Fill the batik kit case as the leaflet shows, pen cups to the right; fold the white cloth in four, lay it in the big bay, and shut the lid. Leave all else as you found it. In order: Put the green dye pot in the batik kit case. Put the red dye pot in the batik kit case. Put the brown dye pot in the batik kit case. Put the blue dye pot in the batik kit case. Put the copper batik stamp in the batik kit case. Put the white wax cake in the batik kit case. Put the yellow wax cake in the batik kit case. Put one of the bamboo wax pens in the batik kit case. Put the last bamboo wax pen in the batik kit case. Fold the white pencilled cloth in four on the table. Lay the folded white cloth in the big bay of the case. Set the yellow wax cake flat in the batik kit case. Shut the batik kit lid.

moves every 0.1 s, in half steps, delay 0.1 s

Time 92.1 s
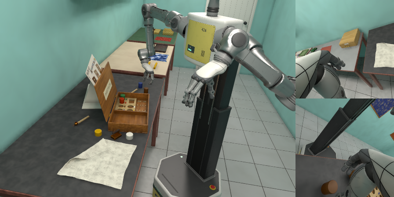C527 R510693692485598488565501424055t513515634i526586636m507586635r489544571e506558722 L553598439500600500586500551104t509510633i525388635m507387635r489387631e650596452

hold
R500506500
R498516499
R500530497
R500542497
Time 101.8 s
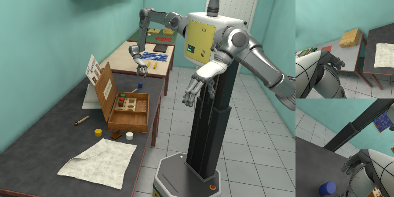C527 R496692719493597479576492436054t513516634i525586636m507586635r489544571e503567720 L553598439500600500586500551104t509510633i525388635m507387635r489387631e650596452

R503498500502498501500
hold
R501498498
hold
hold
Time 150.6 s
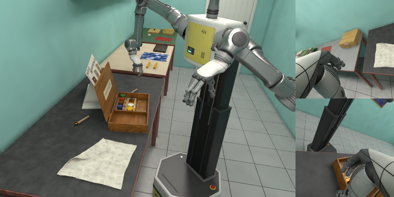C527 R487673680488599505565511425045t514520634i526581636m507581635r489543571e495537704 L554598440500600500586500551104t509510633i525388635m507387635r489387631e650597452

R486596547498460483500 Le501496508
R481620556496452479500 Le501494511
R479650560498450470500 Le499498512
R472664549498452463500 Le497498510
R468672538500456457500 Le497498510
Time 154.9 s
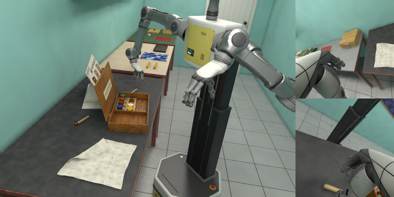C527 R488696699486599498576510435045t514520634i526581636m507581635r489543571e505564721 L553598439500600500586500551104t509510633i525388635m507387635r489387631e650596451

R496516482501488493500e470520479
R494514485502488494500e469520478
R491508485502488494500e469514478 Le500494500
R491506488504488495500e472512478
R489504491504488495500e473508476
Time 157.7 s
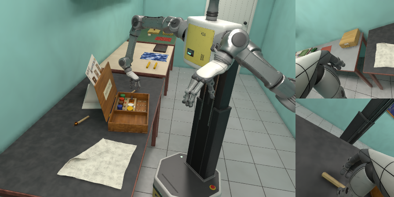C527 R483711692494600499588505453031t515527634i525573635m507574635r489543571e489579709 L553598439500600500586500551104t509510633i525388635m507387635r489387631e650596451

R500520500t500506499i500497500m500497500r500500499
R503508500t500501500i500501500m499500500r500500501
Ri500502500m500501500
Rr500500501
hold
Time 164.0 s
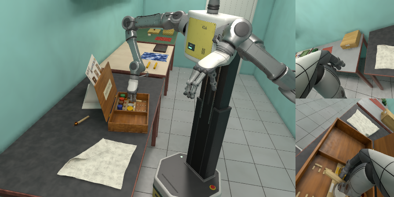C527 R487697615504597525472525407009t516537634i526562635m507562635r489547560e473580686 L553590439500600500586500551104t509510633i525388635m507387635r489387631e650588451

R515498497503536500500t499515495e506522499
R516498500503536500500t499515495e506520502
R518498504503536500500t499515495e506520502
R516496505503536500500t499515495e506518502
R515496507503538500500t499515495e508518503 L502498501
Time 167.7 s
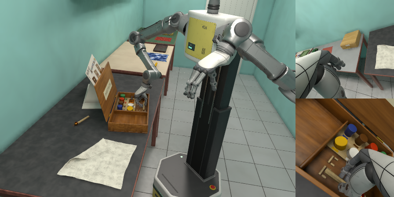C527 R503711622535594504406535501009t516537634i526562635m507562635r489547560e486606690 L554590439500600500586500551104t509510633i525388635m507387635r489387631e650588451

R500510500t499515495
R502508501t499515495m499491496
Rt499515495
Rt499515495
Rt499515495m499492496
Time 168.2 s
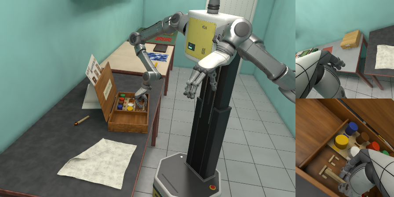C527 R503713622535594504406535502009t516537634i526562635m507562635r489547560e486607689 L554590439500600500586500551104t509510633i525388635m507387635r489387631e650588451

Rt499515495
Rt499510497i499495498m500495498
Rt500502500i500499500m500499500
Rt500499500i500501500m500501500
hold
Ri500502500m500501500
Rt500500499m500501500
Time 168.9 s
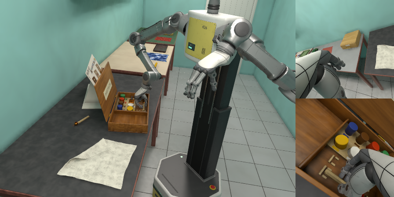C527 R503713622535594504406535502012t516534634i526562635m507563635r489547560e486607689 L554590439500600500586500551104t509510633i525388635m507387635r489387631e650588451

Rt500497500i500505500m500504500
Ri500505500
Ri500505500
Ri500504501
R499498502t500501500i500504501
R496494502t500502500
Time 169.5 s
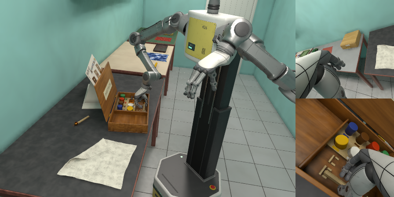C527 R503713622535594504406535502019t515532634i525566635m507567636r489547560e486607689 L554590439500600500586500551104t509510633i525388635m507387635r489387631e650588451

R492484501i501503501
R487468500t500501500m500501500r500499502
R486454499m500502500r500498505e482464506
R486446499t500499500i500499500r500499506e482460506
R487446500r500499506e487462510
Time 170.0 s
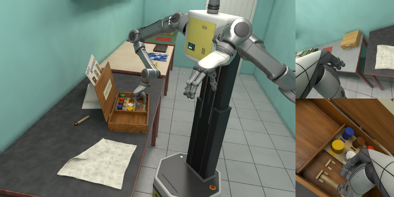C527 R500705622535594504406535502020t516533634i526570636m507568636r489545564e483600691 L554590439500600500586500551104t509510633i525388635m507387635r489387631e650588451

R492460501r500499505e491472505
R494478501r500498504e493482502
R499490502r500499503e496492499
hold
hold
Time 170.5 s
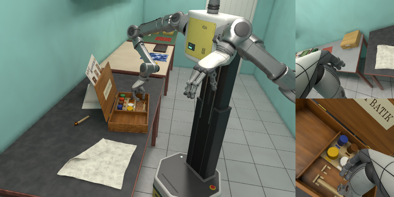C527 R498697622535594504406535502020t516533634i526569636m507569636r489544570e482595692 L554590439500600500586500551104t509510633i525388635m507387635r489387631e650588451

hold
R500500500
R498498493496496502500
R490492477489490501500
R482484458482484501500
R475474438475476503500
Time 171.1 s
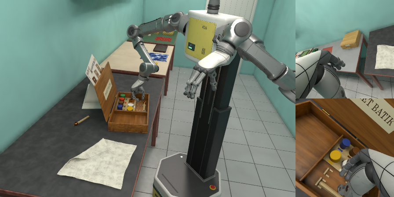C527 R496696616534594499406534493020t516533634i526569636m507569636r489544571e482595692 L554590439500600500586500551104t509510633i525388635m507387635r489387631e650588451

R469462420468466505500e486478492
R469448407463456509500e483472492
R473432398459446511500e483470492
R479418397456438514500e485468493
R489406403455430518500e487466495
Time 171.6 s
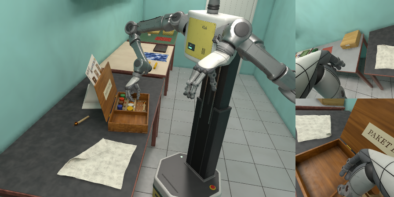C527 R488683593531594484416519449020t516533634i526569636m507569636r489544571e478589690 L553590439500600500586500551104t509510633i525388635m507387635r489387631e650588451

R501400414456422524500e488466496
R513400431459416529500e488464496
R523402452465412531500
R528412474471412533500
R529424495476414534500
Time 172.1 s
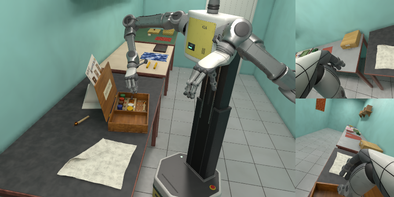C527 R490657573524593472476478405020t516533634i526569636m507569636r489544571e474578688 L554590439500600500586500551104t509510633i525388635m507387635r489387631e650588451

R529438512480416532500e494470498
R523452526487422530500e494474495
R516466535493430528500e494476495
R508474539496438525500
R502482540498448522500
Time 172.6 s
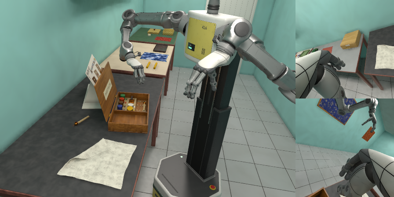C527 R496643579514596475556471422020t516533634i526569636m507569636r489544571e472568688 L553590439500600500586500551104t509510633i525388635m507387635r489387631e650588451

R500486536502458517500
R499490527501470511500
R499494517502482507500e498502496
R500498510e498504496
hold
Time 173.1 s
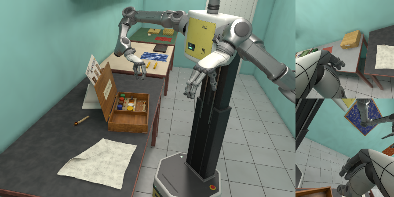C527 R495641585510597478575478438020t516533634i526569636m507569636r489544571e472565687 L554590439500600500586500551104t509510633i525388635m507387635r489387631e650588451

hold
hold
B501500500
B505502501
B512506502
B520509502
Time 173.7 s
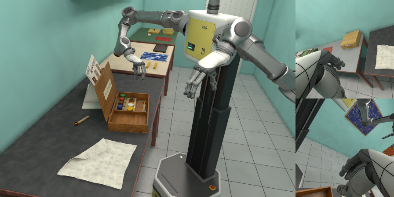C527 R494641584510597478576478438020t516533634i526569636m507569636r489544571e471565686 L553589438500600500586500552104t509510633i525388635m507387635r489387631e649588450

B527512503
B533515505
B538517505
B543519505
B548521506
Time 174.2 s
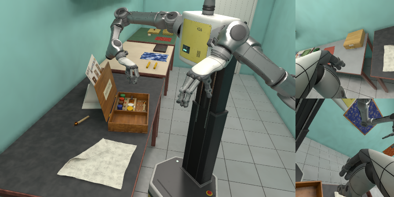C527 R483642566511597479576478439020t516533634i526569636m507569636r489544571e460565670 L544590421500600500585500553104t509510633i525388635m507387635r489387631e642588437

B551523507
B554524508
B555525508
R503498500 B556526508
B556526507
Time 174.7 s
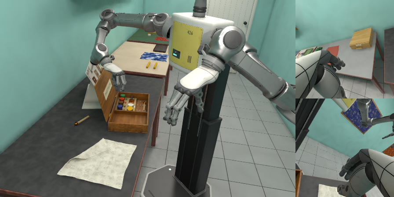C527 R465642534512597479578478442020t516533634i526569636m507569636r489544571e437565635 L530590390500600500583500555104t509510633i525388635m507387635r489387631e626588407

B555525507
B553523507
B550522507
B547521506
B542519505
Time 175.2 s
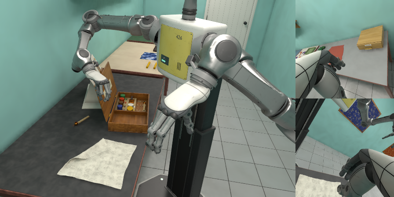C527 R450641507512597480580478443020t516533634i526569636m507569636r489544571e422565610 L519590365500600500582500557104t509510633i525388635m507387635r489387631e616588387

B536516505
B530514505
B524511504
B518508502
B511504501
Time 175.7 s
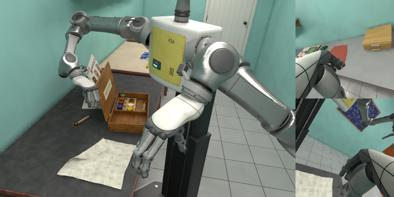C527 R441641489512597480581478445020t516533634i526569636m507569636r489544571e410565590 L512590348500600501581500559104t509510633i525388635m507387635r489387631e608588370

hold
hold
hold
hold
hold
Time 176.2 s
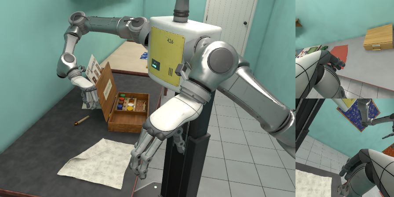C527 R440641488512597480581478445020t516533634i526569636m507569636r489544571e408565587 L512590347500600500581500559104t509510633i525388635m507387635r489387631e606588368

hold
hold
hold
hold
R497506513t500498500i500502499m500502499
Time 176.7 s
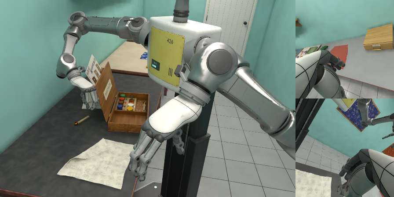C527 R440641487512597480581478445020t516533634i526569636m507569636r489544571e408565587 L511590347500600500581500559104t509510633i525388635m507387635r489387631e606588367

R489516524503498500500t499495500i500505500m500505500
R475530542507496498500t499495500i500505500
R466544560508496499500
R459554572510496500500
R458558579511496499500
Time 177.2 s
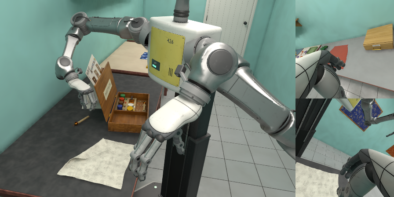C527 R434649498514598485582480446030t515528634i526574636m507574636r489544571e410566591 L511590347500600500581500559104t509510633i525388635m507387635r489387631e606588367

R457558581511496499500
R459560582510496500500
R462560582510498500500
R462560582510500500500
R463558583509500502500
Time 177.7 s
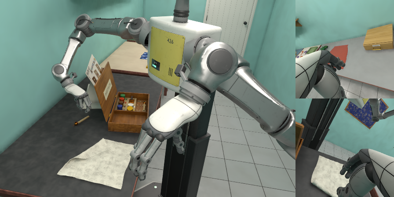C527 R422666520516599494583484447030t515527634i526574636m507574636r489544571e414570597 L511590347500600500581500559104t509510633i525388635m507387635r489387631e606588367

R466556585508500503500
R467554588508502503500
R467552591508502503500
R469546592508502503500e505510506
R470544593508502503500e508510509
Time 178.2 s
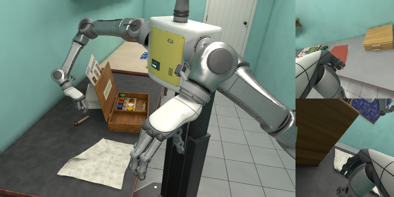C527 R413681544514599500582488445030t515527634i526574636m507574636r489544571e417574602 L511590347500600500581500559104t509510633i525388635m507387635r489387631e606588367

R471542596509502505500e510516510
R475544594509502505500e508520506
R479550582508502503500e506528499
R484554566505502504500e505540497
R492546539
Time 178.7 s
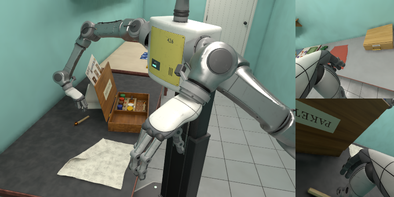C527 R405694569512599506581493442030t515527634i526574636m507574636r489544571e420579604 L511590347500600500581500559104t509510633i525388635m507387635r489387631e606588368

R499532517503500502500
R502516504
hold
hold
hold
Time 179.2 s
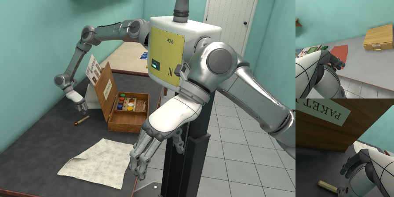C527 R404701573511599507581495442030t515527634i526574636m507574636r489544571e421585603 L511590347500600500581500559104t509510633i525388635m507387635r489387631e606588367

hold
hold
hold
R501498498
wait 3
R503504502499498502500
R503512502498496503500
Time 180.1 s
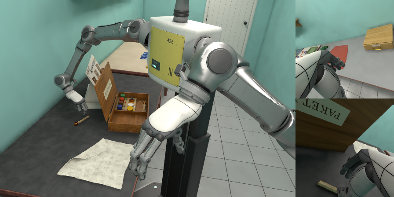C527 R404701572511599507581495442030t515527634i526574636m507574636r489544571e421585603 L511590347500600500581500559104t509510633i525388635m507387635r489387631e606588367

R504528501495490506500
R506540502495488509500
R506548502497492508500
R503548502499496504500
R504538501499498502500
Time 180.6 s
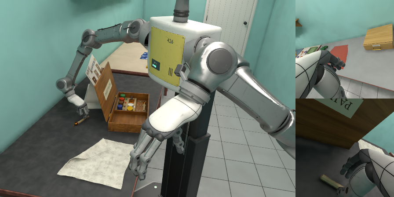C527 R405711573505600504586498448030t515527634i526574636m507574636r489544571e422593600 L511590347500600500581500559104t509510633i525388635m507387635r489387631e606588367

R504524501
R502510501
R502502501
hold
hold
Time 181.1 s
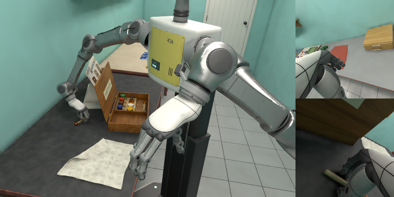C527 R405716573505600504586498449031t515527634i526574636m507574635r489544571e422597599 L511590347500600500581500559104t509510633i525388635m507387635r489387631e606588367

Rt500502500i500497500m500498500
Rt501505500i500494500m500495500
Ri500494500m500495500
Rt501505500i500494500m500495500
Rt501504500i500494500m500495500
Ri500494500m500495500
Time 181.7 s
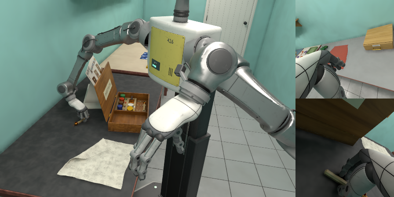C527 R405716573505600504586498449020t516532634i526567636m507569635r489544571e422597599 L511590347500600500581500559104t509510633i525388635m507387635r489387631e606588367

Rt501504500i500493500m500495500
Ri500493500m500495500
Rt500499500i499498499m500495500
Rm500497500
Rt501509498i499494498m500498499r500500499
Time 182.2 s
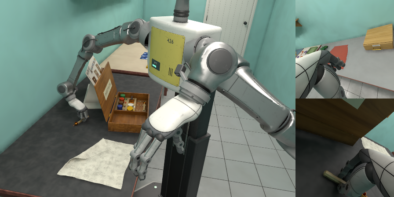C527 R405716573505600504586498449011t516534635i526560637m507562636r489544571e422596599 L511590347500600500581500559104t509510633i525388635m507387635r489387631e606588367

Rt502517495i499492498m500496497r500500497
Rt502521494i498490497m499493496
Rt502519494i497490496r500500497
Rt502519494r500500497
Rt502518494i498489496r500500497
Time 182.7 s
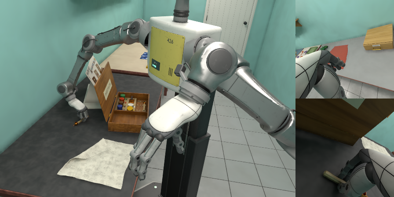C527 R405716573505600504586498449009t516536634i526560636m506561635r489544568e422597599 L511590347500600500581500559104t509510633i525388635m507387635r489387631e606588367

Rt502518494r500500497
R503496500t501518494r500501497
R502486501t501518494r500501497
R499470502t501518494r500501497
R496444505500504500500t501518494
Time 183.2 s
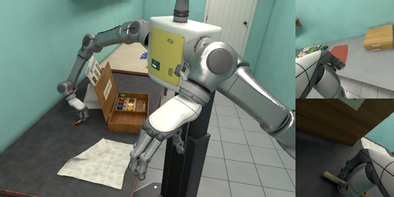C527 R405714573505600504586498449009t516535634i527559636m506561635r489545563e422595600 L511590347500600500581500559104t509510633i525388635m507387635r489387631e606588367

R493422509500508500500t501518494r500501498
R485406519498516499500t501518494
R479400527498526499500t501518494r499501499
R473400535500532497500t501518494
R469402537498534496500t501518494
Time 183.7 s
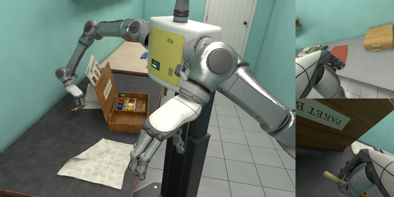C527 R401691577505600503577498436009t516535634i527559636m506561635r489546560e423578609 L511590347500600500581500559104t509510633i525388635m507387635r489387631e606588367

R466404540497536498500t501518494
R468406541497538498500t501518494i497490497
R472408542498538499500t501518494
R480412542498538499500t501519494i497490496
R490416545498538499500t501518494
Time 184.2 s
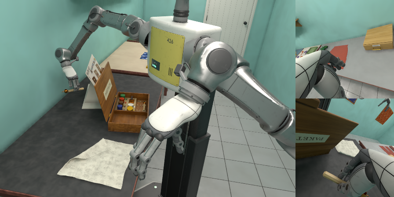C527 R391663589508600499548496412009t516536634i526559636m506561635r488546560e432555619 L511590347500600500581500559104t509510633i525388635m507387635r489387631e606588367

R501422547498538499500t501518494
R513426548498536499500t501518494
R526428548498536499500t501518494
R536432551500538500500t501518494
R547436554500538500500t500518494
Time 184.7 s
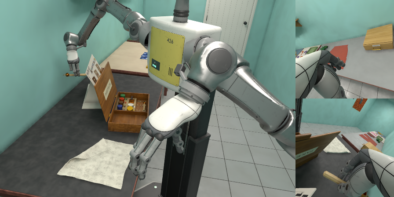C527 R394645601508600496518494402009t516536634i526560636m506561635r488546560e441539622 L511590347500600500581500559104t509510633i525388635m507387635r489387631e606588367

R559440554500536500500t500518494e552420498
R568444556500536500500t500518494e556424496
R575448556500536500500t500518494
R583454557501534498500t500518494
R588462553501534498500t500518494
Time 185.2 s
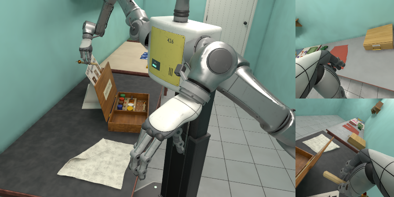C527 R411630616506600494483495402009t516536634i526560636m506561635r488546560e455517621 L511590347500600500581500559104t509510633i525388635m507387635r489387631e606588367

R592470551501534498500t500518494
R593480547501536498500t500518494
R589492542501536498500t500518494
R587506535501536498500t500518494
R585518528501536498500t500518494e507494498
